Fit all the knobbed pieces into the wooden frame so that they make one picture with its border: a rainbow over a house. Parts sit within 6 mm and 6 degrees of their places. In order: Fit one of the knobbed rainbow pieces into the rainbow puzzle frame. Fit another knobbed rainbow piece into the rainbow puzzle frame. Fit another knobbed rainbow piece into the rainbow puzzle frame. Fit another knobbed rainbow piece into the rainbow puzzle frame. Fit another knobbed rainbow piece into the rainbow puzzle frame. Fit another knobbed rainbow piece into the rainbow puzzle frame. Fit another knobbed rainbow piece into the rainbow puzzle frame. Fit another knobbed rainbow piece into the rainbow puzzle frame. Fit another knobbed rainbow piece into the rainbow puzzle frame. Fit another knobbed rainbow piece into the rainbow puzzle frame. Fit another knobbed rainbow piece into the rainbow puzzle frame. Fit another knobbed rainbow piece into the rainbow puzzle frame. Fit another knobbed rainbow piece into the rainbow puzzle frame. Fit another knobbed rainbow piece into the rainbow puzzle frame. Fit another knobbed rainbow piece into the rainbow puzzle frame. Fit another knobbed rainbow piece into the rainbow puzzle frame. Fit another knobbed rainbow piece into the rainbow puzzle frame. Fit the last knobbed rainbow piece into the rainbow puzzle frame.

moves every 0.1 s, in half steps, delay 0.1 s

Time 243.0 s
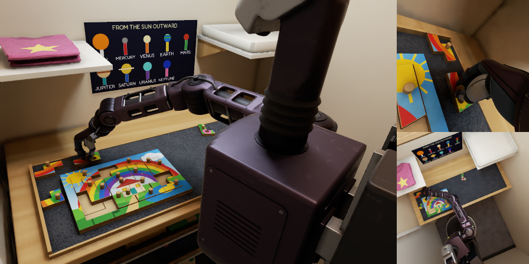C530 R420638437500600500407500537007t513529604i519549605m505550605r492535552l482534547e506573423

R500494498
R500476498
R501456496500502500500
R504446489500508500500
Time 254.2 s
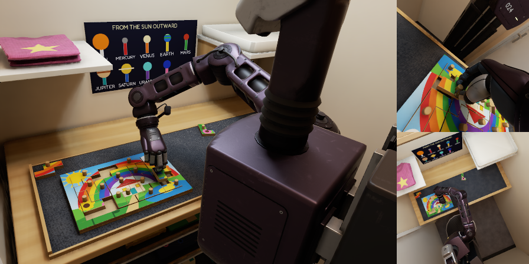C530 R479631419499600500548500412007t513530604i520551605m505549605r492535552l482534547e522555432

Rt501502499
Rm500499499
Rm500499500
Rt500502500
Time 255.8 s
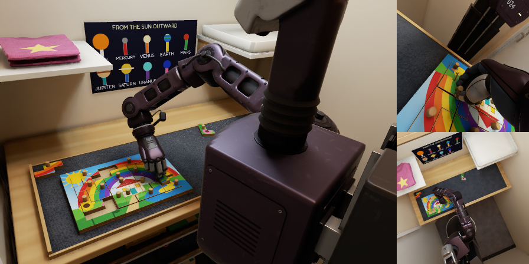C530 R479636419510600501549496413007t512528604i519548604m505547604r492535552l482534547e513554427

hold
hold
hold
hold
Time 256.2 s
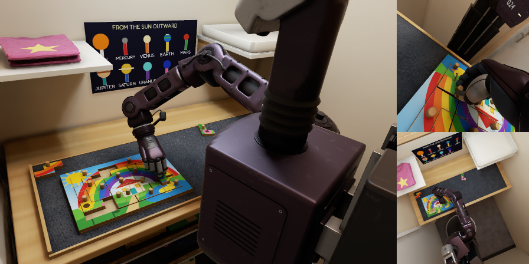C530 R479635419510600501549496413007t512528604i520549605m505547604r492535552l482534547e513554427

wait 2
R500498500
R500500500
R500506498
R500508498
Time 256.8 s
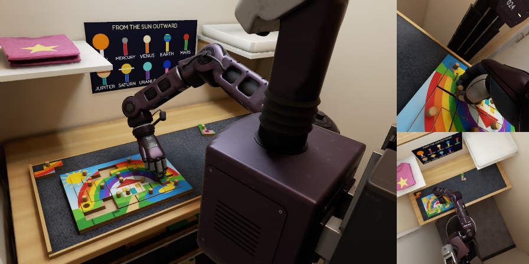C530 R479635419510600501549496413007t512529604i520549605m505548605r492535552l482534547e513555427

R501508496
R501506496
Rt500501500i500498500m500499500
hold
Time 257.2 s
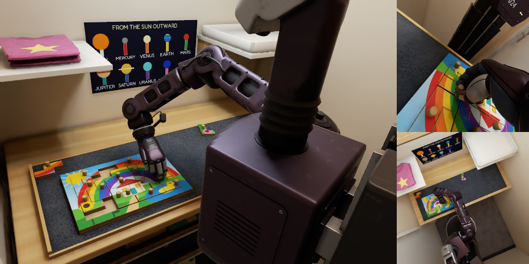C530 R479636419510600501549496413006t512529604i520549605m505548605r492535552l482534547e513555427

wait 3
R500496498
R500492498
R500488498
R501486496t500503499i499497499m500499499
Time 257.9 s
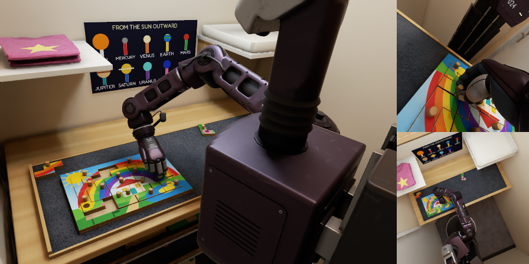C530 R479635419510600501549496413007t512529604i520549605m505548605r492535552l482534547e513555427

R501486496e497484495
R500486498e493482493
R500490498503502505500t501502500m500499500e506486501
R503494496506504511500e528492515
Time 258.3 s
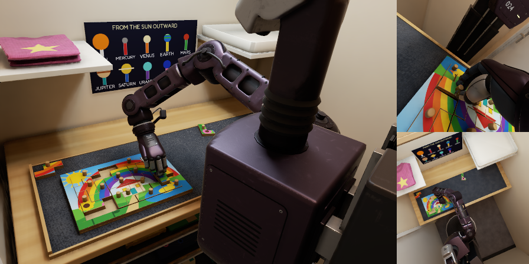C530 R479633419509600502549497413006t512529604i519549605m505547604r492535552l482534547e513552427

R503498496509506516500e541494522
R503500496509506518500
R501502496507506516500e533504518
R501506496
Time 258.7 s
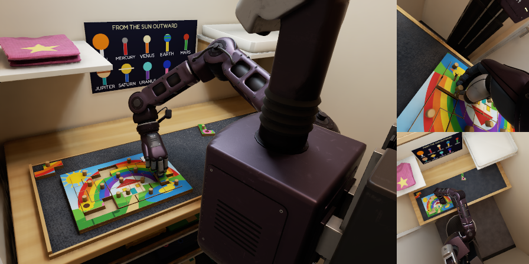C530 R479633419497600508545509411006t512529605i519549605m505547605r492535552l482534547e521551431

R500510498
R500510498e503514505
R501510496e505520507
R500498498t500506498i501500500m500502501e498494498
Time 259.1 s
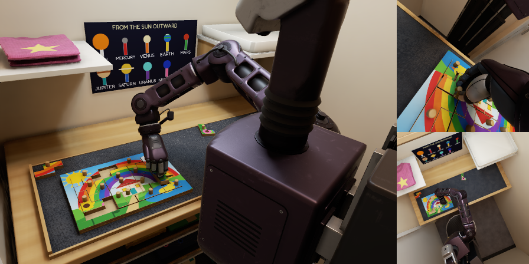C530 R479634419497600508545509411007t512526605i519547604m505545603r492535552l482534547e522553432

Re495490495
hold
hold
hold
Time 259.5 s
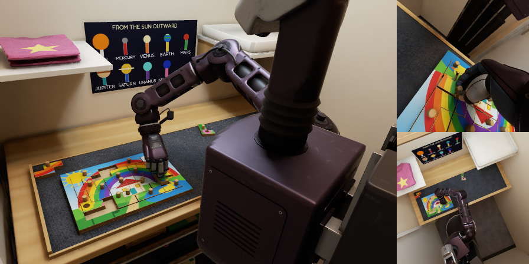C530 R479634419497600508544509411006t512528604i520548605m505547604r492535552l482534547e522552431

hold
R501498496
R501494496
R501490496
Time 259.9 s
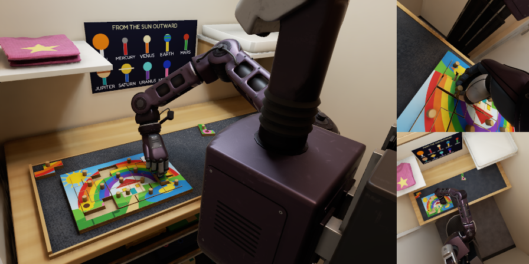C530 R480634419497600508545509411006t512529604i520548605m505547604r492535552l482534547e522552431

R500486498e508498503
R500488498502500498500t501502500i499498499m500499500e509500504
R499496496509498496500e496504499
R497502493514494490500
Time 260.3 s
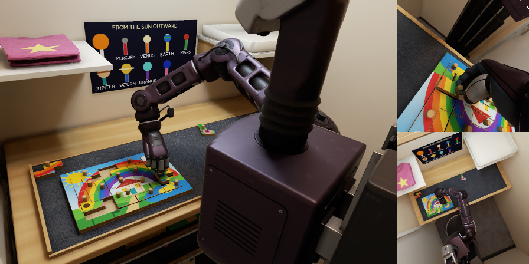C530 R480632419498599510545510411006t512529604i520549605m505547605r492535552l482534547e523551432

R497506491516494489500
R499506492516494491500
R501508494
R500510498504498499500
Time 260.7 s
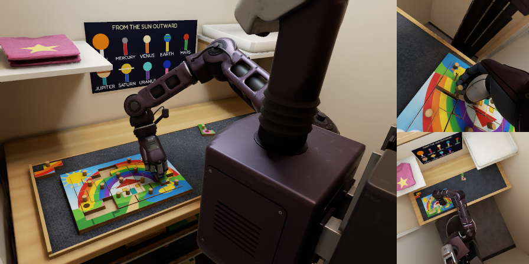C530 R479633418504598520549515414006t512529605i520549605m505547605r492535552l482534547e518551429

R500512498
R500510498500502500500
R501508496
R500508498
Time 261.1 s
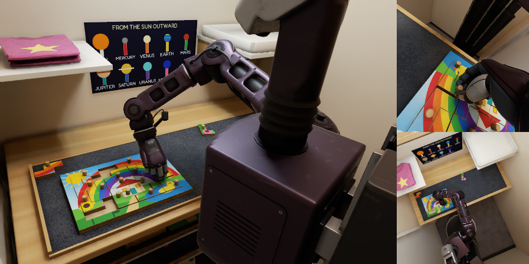C530 R480636418504598520549516414006t512529605i520549605m505547605r492535552l482534547e518552429

R500506498
R500504498
R500498498t501504499m500501501
hold
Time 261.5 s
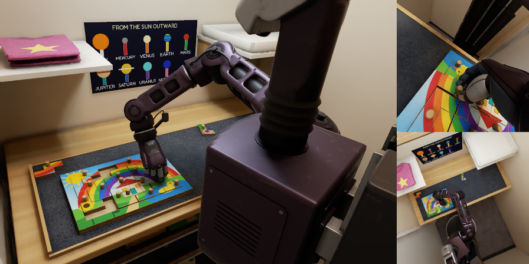C530 R480636418504598520549516414006t512528605i520548604m505546604r492535552l482534547e518553430

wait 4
Rt500502499
Rt500501500i500499500
Rt500498500i500502500m500502500
Rt500496500i500504500m500504500
hold
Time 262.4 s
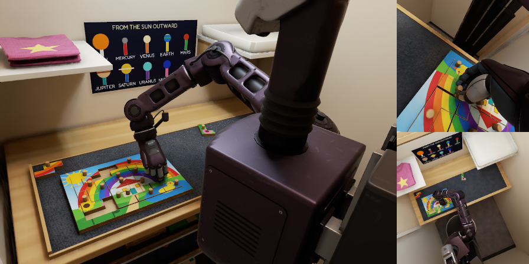C530 R480636418504598520549516414008t512528605i520549605m505547604r492535552l482534547e518553430

Ri500501500
hold
Rm500502501
R501494496
R501480496
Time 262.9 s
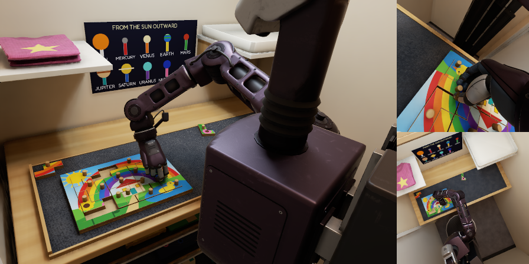C530 R480636418504598520549516414013t512525605i520551605m505550604r492535552l482534547e518553430

R506468499500504500500t500498500i500503500m500505500r500500501l500500501
R522470504500516502500i500504500r500500502
R543480510499530506500i500504501r500499503e572494529
R564490520498550510500l500500501e615506541
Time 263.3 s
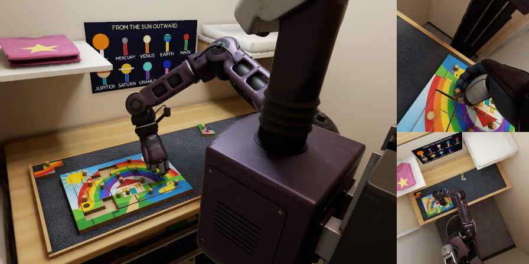C530 R482631419504598520542516411018t512523605i520554605m505555605r492535553l482534548e526550432

R575496526498564514500l501499502e643526542
R576498530496574513500e661538531
R569498537496576513500l500500501e652546515
R557500543496576511500r500500501l500500501e642546499
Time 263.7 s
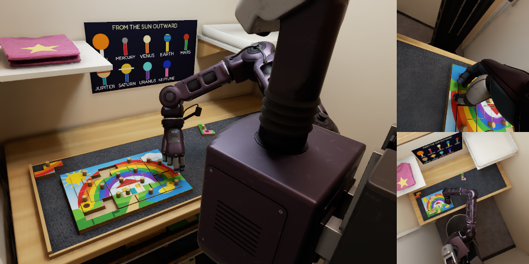C530 R499630426503599515490515402020t512523605i520556606m505555605r492534555l482533549e556556439

R546500549496576511500
R539500556496576509500
R531498566496576509500
R525498578496576509500
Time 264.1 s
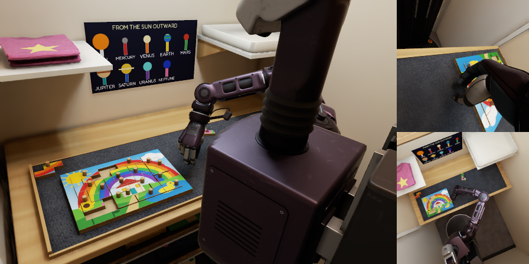C530 R506630435503599511446511417020t512523605i520556606m505555605r492534556l482533550e577562435

R521498587496576509500
R515500596497576508500
R511500608495576505500
R509500619495576505500
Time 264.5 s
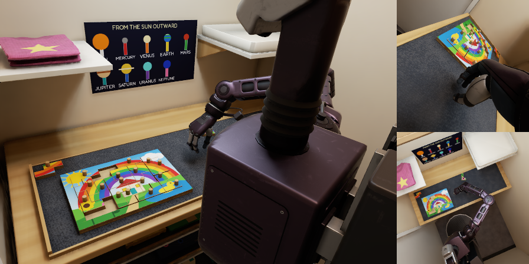C530 R511630457502600506407504463020t512523605i520556606m505555605r492534556l482533550e584565433

R509498632497576506500
R507498641497578504500
R505498643495574503500
R503502631496562501500
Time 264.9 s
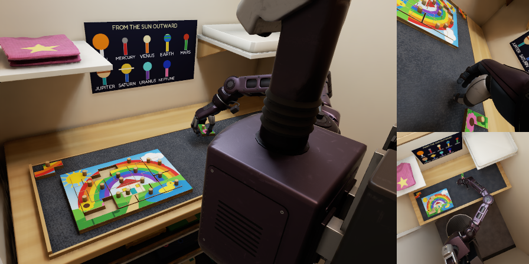C530 R513630481501600502400501510020t512523605i520556606m505555605r492534556l482533550e577566435

R502504602500546500500
R500508559502526500500
R498508522502512500500
R497506504
